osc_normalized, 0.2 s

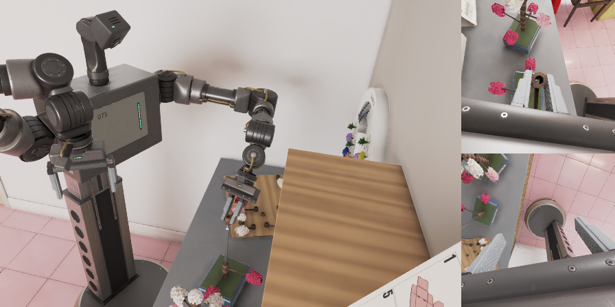R 363 -284 539, 0 0 -100, -60 -80 0, 110. L 550 46 317, 6 -67 -74, -100 -9 0, 21. Base. Camera 1014 -626 1086, -48 69 -54, 80 60 5

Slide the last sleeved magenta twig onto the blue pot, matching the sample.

[0.000, 0.000, 0.000, 0.000, 0.000, 0.000, -1.00, 0.005, -0.008, -0.073, 0.000, 0.000, 0.000, 0.67, 0.000, 0.000, 0.000]
